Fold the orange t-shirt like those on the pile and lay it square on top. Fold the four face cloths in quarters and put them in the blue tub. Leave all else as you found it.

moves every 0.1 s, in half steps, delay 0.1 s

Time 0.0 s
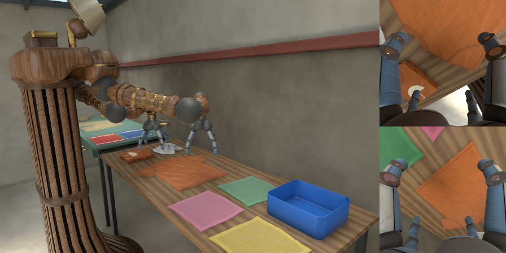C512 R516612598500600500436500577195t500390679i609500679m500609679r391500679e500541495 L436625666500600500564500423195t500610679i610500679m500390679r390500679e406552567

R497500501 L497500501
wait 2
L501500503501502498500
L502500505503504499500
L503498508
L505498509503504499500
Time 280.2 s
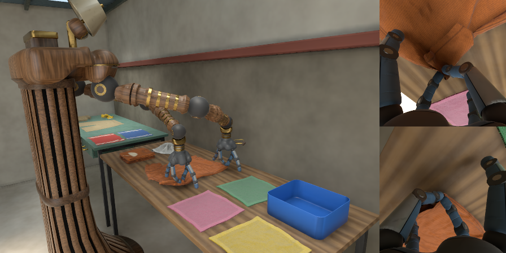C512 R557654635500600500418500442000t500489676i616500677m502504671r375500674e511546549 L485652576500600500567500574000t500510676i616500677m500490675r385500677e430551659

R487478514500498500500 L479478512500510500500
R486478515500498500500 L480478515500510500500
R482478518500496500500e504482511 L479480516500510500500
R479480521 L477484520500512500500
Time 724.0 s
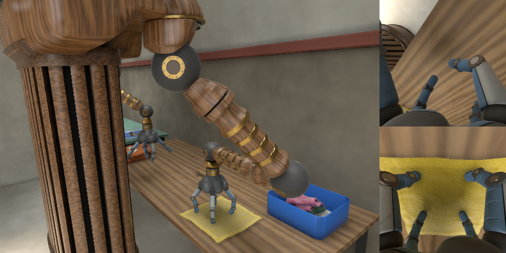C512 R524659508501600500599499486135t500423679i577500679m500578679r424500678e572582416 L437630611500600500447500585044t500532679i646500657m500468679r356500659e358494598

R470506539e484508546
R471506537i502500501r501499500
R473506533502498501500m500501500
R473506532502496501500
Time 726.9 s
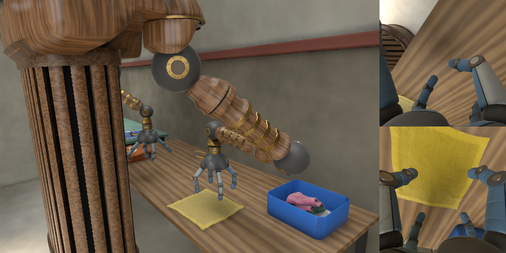C512 R530639521500600500599500517153t500414679i586500679m500586679r414500679e580571430 L437630611500600500447500585044t500532679i646500657m500468679r356500659e358494597

R526500488t500496500
Rt500498500
hold
hold
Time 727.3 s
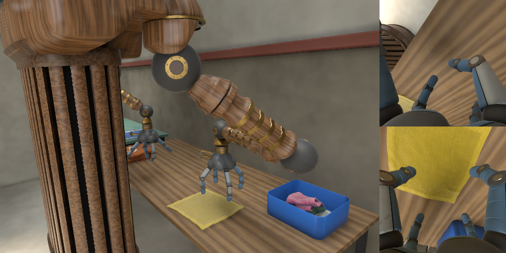C512 R536638519500600500598500522161t500410679i590500679m500590679r410500679e582569426 L437629611500600500447500585044t500532679i646500657m500468679r356500659e358494597

Ri501500500r499500500
Rt500497500i509500500m500503500r491500499
Rt500491501i525500496m500509501r478500496
Rt500487501i540500488m500515500r463500490
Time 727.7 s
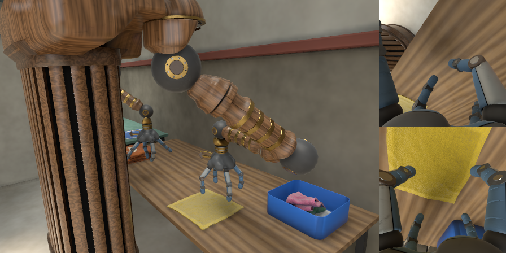C512 R536638519500600500598500521165t500408679i595500679m500592679r405500679e582569426 L437630611500600500447500585044t500532679i646500657m500468679r356500659e358494597

Rt500488501i540500484m500516500r456500482
Ri528500486r466500482
Rt500493499r481500487
Rt500496499i509500493
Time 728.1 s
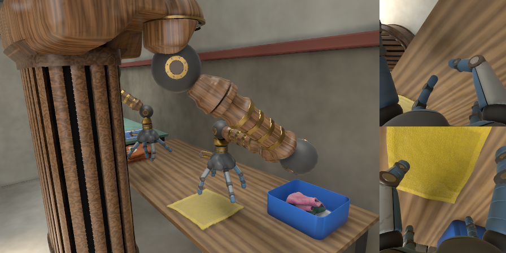C512 R536638519500600500598500521195t500394680i639500663m500610679r359500662e582569426 L437630611500600500447500585044t500532679i646500657m500468679r356500659e358494597

Ri506500495r497500497
Rt500503500m500497500 Lt500503500m500497500
R501502498t500505501i501500499m500492502r500500501 L505500494500498500500
R504502497t500502500i501500499m500498500r499500500 L509500491500496500500
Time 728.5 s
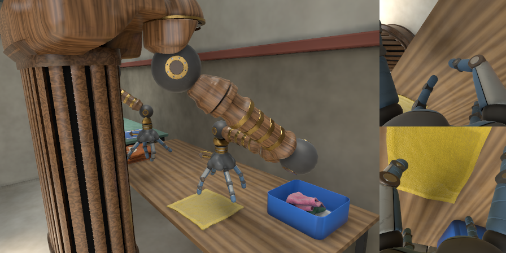C512 R536639519500600500598500521195t500392679i645500658m500608679r355500658e582569426 L437630611500600500447500585046t500533679i646500657m500467679r356500659e358494597

R506502496m500499500 L512500488500494500500t500502500m500497500
R506502496t500506501i497500503m500492502r504500503 L512500488502492501500t500502500
R506502496t500501499i501500500m500500499r501500500 L515500487502490501500
R506502496t500504500m500498499r499500499 L518500486500490500500
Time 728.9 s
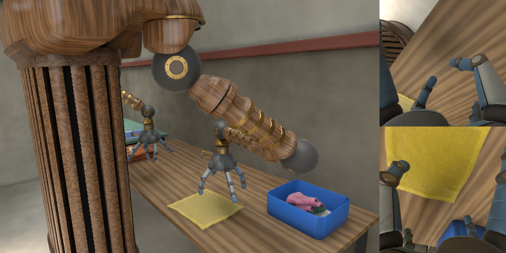C512 R537639519500600500598500521186t500396680i645500659m500602681r356500659e583569425 L440630609499600500443499582052t500536679i646500657m500464679r356500659e359495598

R506502496t500502499m500500498 L519502485500490500500
R508504497t500504500m500498499 L519502485500490500500
R508504497499500502500t500503500m500496500 L521502484500488500500
R508502497t500503500m500496500 L524500483500488500500
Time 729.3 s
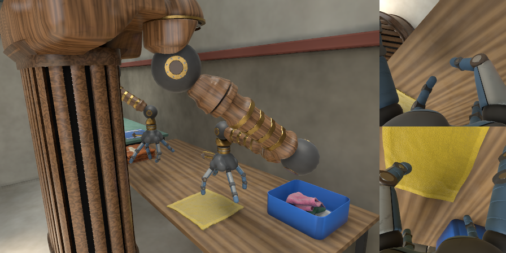C512 R539639519500600500598500521181t500400679i645500658m500601679r353500657e583568425 L444630607499600500436500577053t500536679i646500657m500464679r356500659e361497599

R508502497t500503500m500496500 L524500483502488501500
R508504497t500505500m500496500 L523502480502488501500
R509506495t500505500m500496500 L526504479500486500500
R509504495t500504500m500496500e506492496 L528502480500486500500
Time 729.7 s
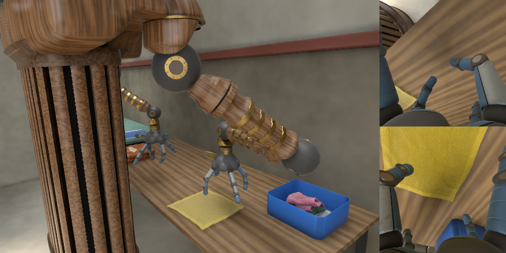C512 R541640519499600500598501521172t500405679i645500658m500596679r354500657e583568424 L449630603499600500429499571053t500536679i646500657m500464679r356500659e364501601

R508504497t500507500m500496500 L528502480500486500500
R510506498t500503500m500496500 L530504479500486500500e525514512
R510506498t500506500m500496500 L530504479500484500500
R510504498t500502500m500493500 L531504477502484501500
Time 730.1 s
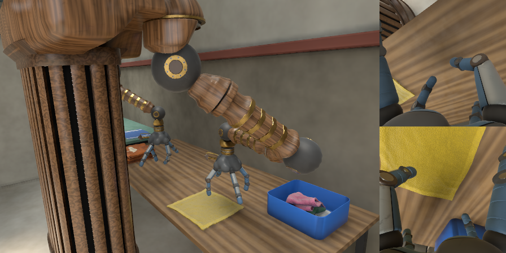C512 R543641519499600500598501521161t500411679i645500658m500591679r354500657e584567423 L456631599499600500422499562053t500536679i646500657m500464679r356500659e368505603

R508506497499500502500t500507500m500495500 L532504476502484501500
R509506495t500507500m500494500 L532504476500484500500
R511506496m500495500 L534504476500484500500
R510506498t500506500m500495500 L534504476500484500500
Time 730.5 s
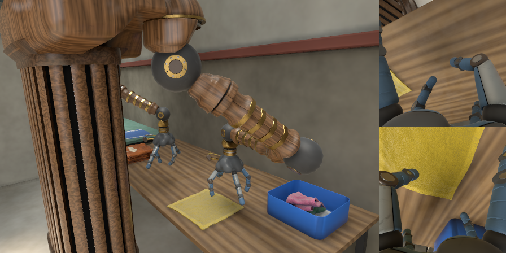C512 R545642518498600499598502521147t500418679i645500658m500585679r354500657e584567422 L463631595498600500414498552053t500536679i646500657m500464679r356500659e373510606

R510506498502500501500m500495500 L534504476500482500500
R508506497t500501500m500495500 L535506475500482500500
R508506497m500495500 L537506474502484501500
R508508497t500502500m500495500 L536506475502484501500
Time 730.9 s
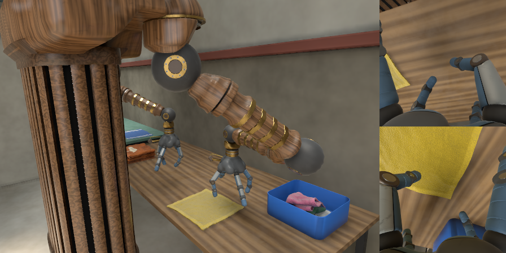C512 R547643518498600500598502521138t500422679i645500658m500579679r354500657e584567421 L471632590498600500408498540053t500536679i646500657m500464679r356500659e380516607

R510508498t500507500m500495500 L536506475500482500500
R508508497499500502500t500503500m500495500 L534506476500484500500e535524506
Rt500502500m500495500 L521504484500490500500e524512505
Rt500501500i501500499r501500501 L508502493
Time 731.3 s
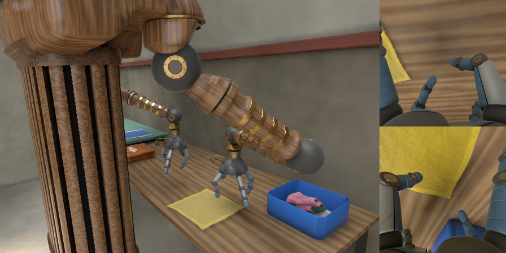C512 R549645518497600499598503521128t500426679i645500658m500574679r354500657e584567420 L478634585497600500404497528053t500536679i646500657m500464679r356500659e387522609

Rt500508499i498500501m500489499r505500504
Rt500501500i501500499m500499500r500500501
R501502498t500503500m500495500 L502500496
R504504497i503500497m500502500 L515504487500492500500
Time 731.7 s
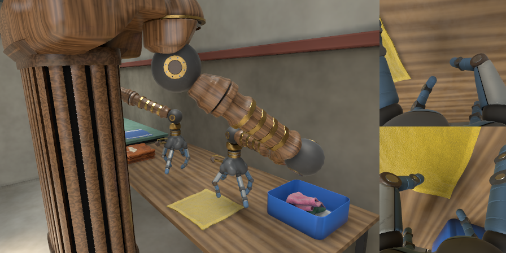C512 R549644518497600499598503521118t500430679i642500662m500567679r356500659e584567420 L479634585497600500404497528053t500536679i646500657m500464679r356500659e388522609

R507506499t500503500i504500497m500498500 L530506479500484500500
R507508499m500497500 L537508474502482501500
R507508499t500507499i501500499m500488499r504500504 L539508475502484501500
R508508497t500504500i502500498m500497500r499500500 L537508474500484500500
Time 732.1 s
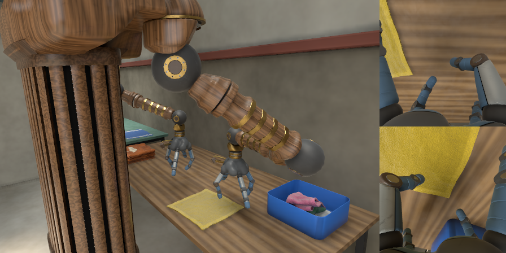C512 R550646518497600499598503521114t500432679i645500659m500566679r355500658e584567420 L485635581497600500402497517053t500536679i646500657m500464679r356500659e394527609

R506508496t500505499i499500500m500494499r501500501 L536506475500484500500
R505508498t500512498i495500504m500486497r502500502 L537508474500486500500
R505508498t500504500i501500499m500497500r499500498 L539510475500486500500e545522500
R505508498499500502500t500503501i503500498m500500501r497500497 L541512475500488500500
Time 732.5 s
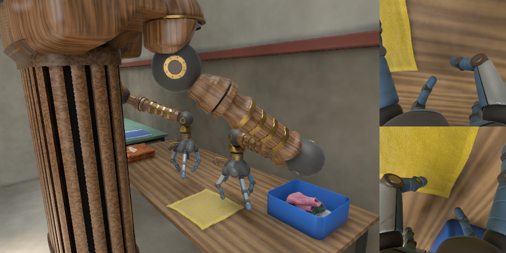C512 R552647518497600499598503521092t500442678i642500660m500554677r357500661e584568420 L494637576496600499400496505053t500536679i646500657m500464679r356500659e402533609

R505508498t500502501i502500499m500497501r498500498 L541512475503490499500
R504508500t500501500i502500499m500500501r498500498 L541514475503488499500
R504508500t500502500m500497500 L541514475500488500500
R505508498t500509498i498500502m500489497r504500503 L540516477500490500500
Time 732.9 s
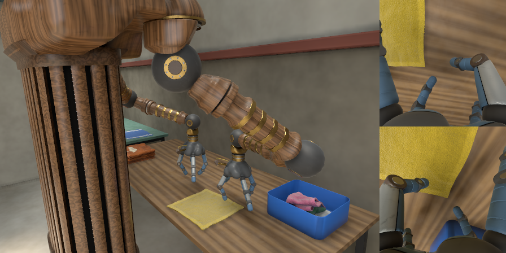C512 R553649518496600499598504521090t500444679i646500658m500553678r355500658e584568420 L503639571496600500400496496053t500536679i646500657m500464679r356500659e412539608

R505508498t500504500i501500499m500496500r499500499 L537516478500490500500
R503508499t500504501m500498501r499500499 L536516477501490498500
R503508499t500500501m500501501r498500499 L534518476501490498500
R503508499t500508498i499500501m500489497r503500503e503496499 L531518477500490500500e538516490
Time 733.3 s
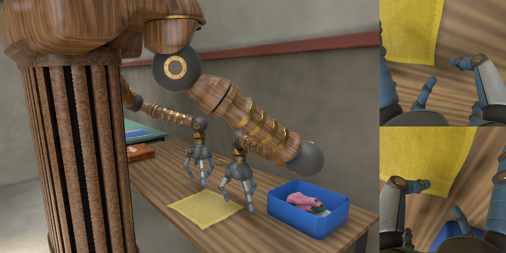C512 R554651518496600499598504521080t500449679i645500659m500549678r355500658e584568419 L512643566496600499401496488053t500536679i646500657m500464679r356500659e421545606

R503510499t500504500i501500499m500496500r499500500 L530518479500490500500
R503510499t500504500 L527516482501492498500
R501508498t500502501i502500498m500500502r498500498 L523516480501492498500
R501506498t500504500m500498501 L520516481500494500500
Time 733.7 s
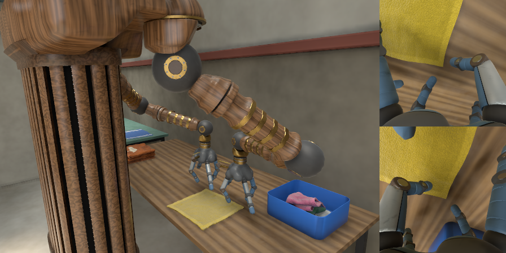C512 R555652519496600499598504521071t500454678i644500660m500544678r354500658e584568420 L518647562496600499402496481053t500536679i646500657m500464679r356500659e429549604

R503508499m500496501 L519518485500496500500
R503508499t500504500m500496500 L516518486
R501506498t500504500m500495500 L514520485
R501506498m500495500 L511520486
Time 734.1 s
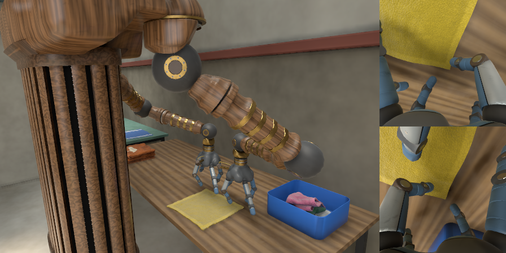C512 R556654519496600499598504521062t500459678i643500660m500541679r354500657e583569420 L522650559495600499402495478053t500536679i646500657m500464679r356500659e433552601

R501506498t500504500 L511518487
R500506500t500502499i502500498m500495498r501500501 L510516489
R500504500t500509497i499500501m500487495r506500505 L507514490
Rt500499500i503500497m500498499r500499500 L504510493
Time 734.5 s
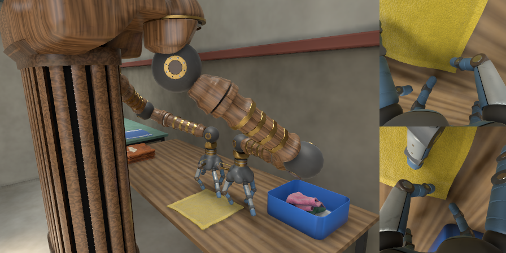C512 R556655519496600499598504521053t500463678i643500660m500535678r354500658e583569419 L525654557496600499402495479053t500536679i646500657m500464679r356500659e437555599

Rt500504499i501500499m500493498r502500502
Rt500497502i504500496m500507503r497500497
Ri504500496
hold
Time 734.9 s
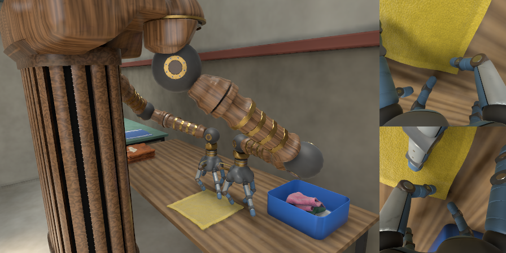C512 R556655519496600499598504521047t500465678i642500661m500531677r356500659e583569419 L525655556496600499402496479053t500536679i646500657m500464679r356500659e437556598

hold
Ri503500497 L499500502
R500500500
hold
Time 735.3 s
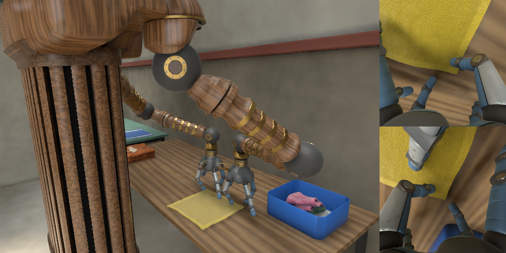C512 R556655519496600499598504521052t500464678i642500661m500536679r354500657e583569419 L525655556496600499402496479053t500536679i646500657m500464679r356500659e437556598

Ri503500497
hold
Ri503500497
R498504499i503500497 L498504499
R498510499i503500497 L498510499
R498516499i506500494 L498516499
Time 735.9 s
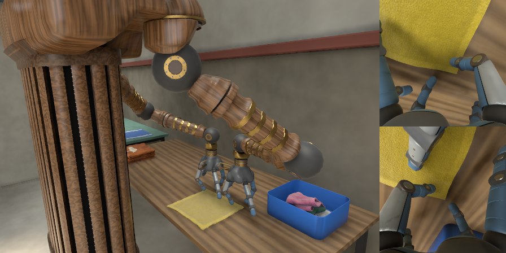C512 R556655519496600499598504521053t500464679i640500663m500536679r354500657e583569420 L525655556496600499402496479053t500536679i646500657m500464679r356500659e437556598

R498520499 L499520497e506504496
R498520499 L499520497
R499518497 L499518497
R499512497m500499500 L496512498t500498499m500502499r498500498
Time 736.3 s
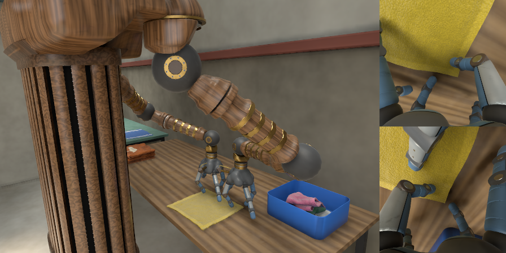C512 R556659519496600499598504521053t500464679i640500663m500536679r354500657e582571420 L525659556496600499402495479053t500536679i646500657m500464679r356500659e438557598

R495508497t500505498i505500496m500492497r502500502 Lt500492497i498500502m500511496r501500500
R492508498t500511496i501500499m500485494r505500504 L493506496t500487495i495500505m500518493r505500504
R490506497t500516493i497500502m500477489r507500506 L493506496t500483492i492500506m500525488r507500506
R493504496501500503500t500512495i492500506m500483492r508500506 L494502499t500490496i492500506m500515493r508500506
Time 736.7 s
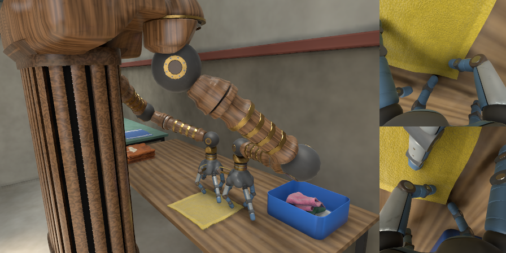C512 R556660519496600499598504521041t500468677i641500662m500529676r356500659e581571420 L525660556496600499402496479037t500530676i644500659m500473675r360500663e437558597

R493502496t500512495i493500505m500484492r508500506e503496499 L494500499501500503500t500490496i492500506m500514493r506500504
R493500496i496500502m500491496r508500506 L493500496i492500505m500507497r505500503
R495500497t500506498i499500500m500493498r508500505 L493502496t500494498i492500505m500506498r505500503
R495502497t500504499m500496499r508500505 L493502496t500513509i511500491m500481513r486500489
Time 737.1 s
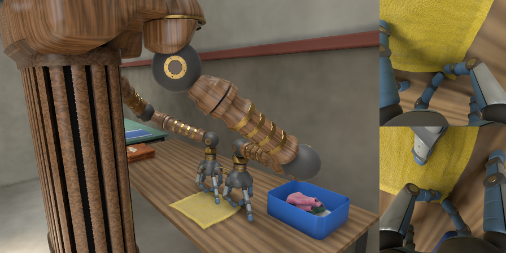C512 R555661518495600499598505521005t500484670i628500672m500509666r365500666e581571419 L523660556495600499402494479004t500515670i635500666m500491666r369500670e437558597

R492502498499500502500t500488509i520500484m500520513r486500490 L495500497499500502500t500508509m500481513r484500487
Rt500492509m500516513 L495500497t500500505i511500492m500490508r488500490
R495500497499500502500t500495507m500515510 L492502498t500491500i497500503m500506499r505500503
R493502496t500509500i509500492m500494498r499500499 L492504498499500502500t500499501i502500499m500503502r497500498
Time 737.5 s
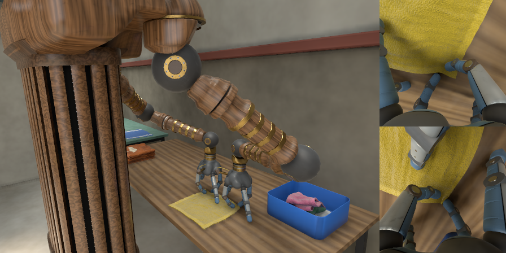C512 R553661518494600499597506521019t500480675i634500667m500519675r359500662e581571420 L522660556494600499403494479022t500520677i644500659m500478677r357500660e437557597

R493506496499500502500t500518494i502500499m500480490r506500505 L495504497i503500498
R495506497i496500503m500479490r508500506 L495504497499500502500t500504502
R496504498501500503500t500513493i494500504m500481490r508500506 L492506498t500501501m501500500
R494502499501500503500t500512492i493500505m500481488r508500506 L490506497500500504500t500493497i496500503m501510494r503500502
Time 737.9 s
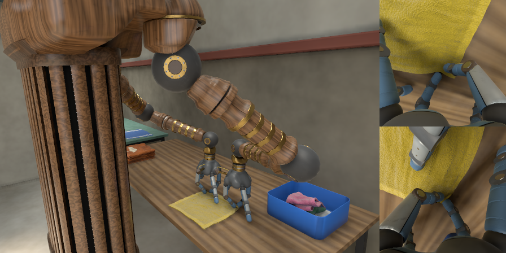C512 R552660518493600498597507521001t500491675i638500664m500512674r360500662e581572420 L521660555493600498403493479014t500516677i645500658m499482678r354500658e436557598

R492504498498500504500i492500505r508500505 L490506497t500486492i493500506m500520487r507500506
R493504496498500504500i492500505r508500505 L495506497500500504500t500485491i492500506m500523485r508500507
R495502497500500504500t500512492i492500505r508500505 L495502497498500504500i492500506m500516489r508500506
Ri492500504r508500505 L496500498498500504500i492500506m500514491r508500506
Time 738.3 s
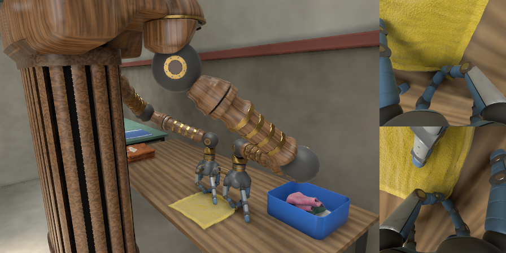C512 R551661518490599498597510521000t500492675i629500670m500512674r370500669e580572419 L520661555490599498403490479000t500509674i640500663m500492672r359500662e437558597

Ri494500503r508500505 Li492500505r508500506
Ri495500502r509500504 L498502499i492500505r508500505
Ri495500502r506500503 Lt500491494i492500505m500512492r508500505
Ri495500502r505500502 Lt500490494i492500505m500513492r505500503
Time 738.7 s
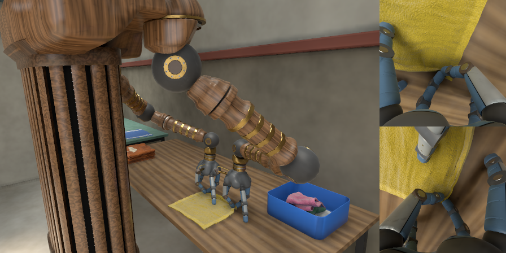C512 R551661518489599498597511521000t500492675i621500675m500512674r379500675e580572419 L519661555488599497403488479000t500508673i630500669m500494671r369500669e438558597

Ri496500502r503500501 Li491500505r506500503
Li492500504
Lt500489493i494500503
Li495500502m500514491r505500502
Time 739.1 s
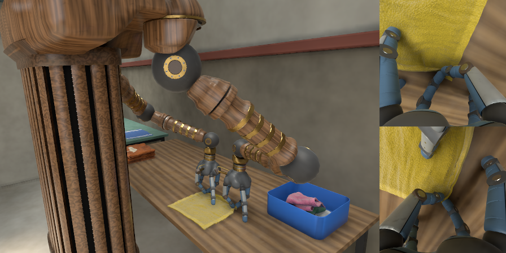C512 R551661518489599498597511521000t500492675i616500677m500512674r384500677e580572419 L519660555489599497403488479000t500508674i621500675m500494671r377500674e437558597

Lr505500502
R496500498 L498498499r505500502
R496492498 L498492499r504500502
R497484496 L498486499t500488493i498500501
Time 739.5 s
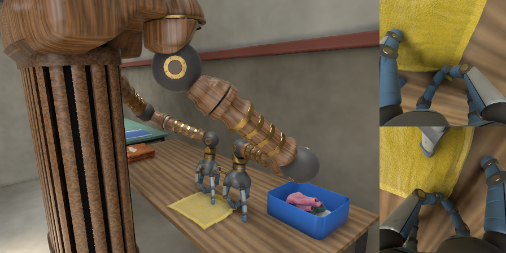C512 R550660518489599498597511521000t500492675i616500677m500512674r385500677e580572419 L519660555489599497403488479000t500508674i617500676m500494672r383500676e437557597

R499478497 L497480496
R497476496 L495476496503500499500
R494474495501500498500 L494474495t500488492m500515490e497484510
R490474493 L490472493501500498500e493484510
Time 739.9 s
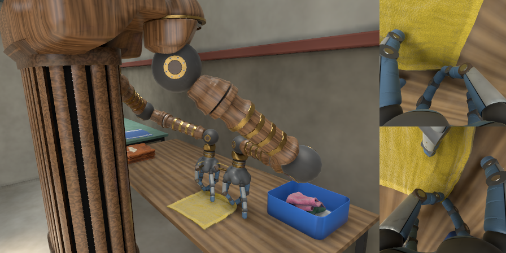C512 R550655517489599498597511521000t500492675i616500677m500512674r385500677e581571418 L519655555489599498403489479000t500508675i616500677m500494672r385500677e437556598

R487472489501500498500 L487470489502500496500e488486510
R489478490501500498500 L489478490
R494490495501500498500
L498498499
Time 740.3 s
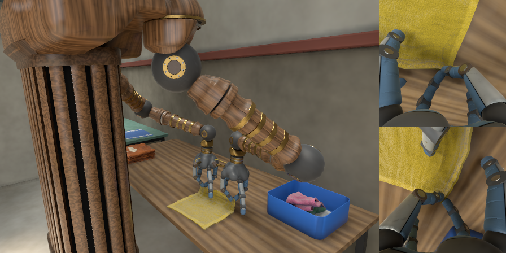C512 R548650515491600499597509521000t500492675i616500677m500512674r385500677e582570416 L517650553491600499403491479000t500508675i615500677m500494672r385500677e435553600

hold
hold
hold
R489484490501500498500e507492499 L491486491501500498500
R479468483502500496500 L481470484502500496500
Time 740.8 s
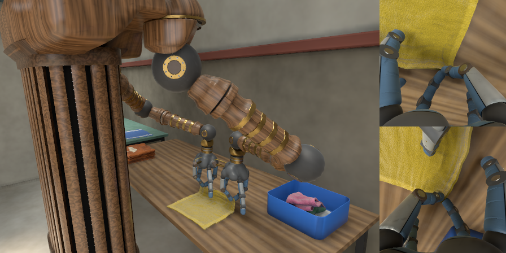C512 R548650515491600499597509521000t500492675i616500677m500512674r385500677e582570416 L517650553491600499403491479000t500508675i615500677m500494672r385500677e435553601

R475464479503500495500 L475464479503500495500
R471468477503500495500 L472468475503500495500
R468474475504500493500 L468472473504500493500
R465476472504500493500 L465476472505500494500
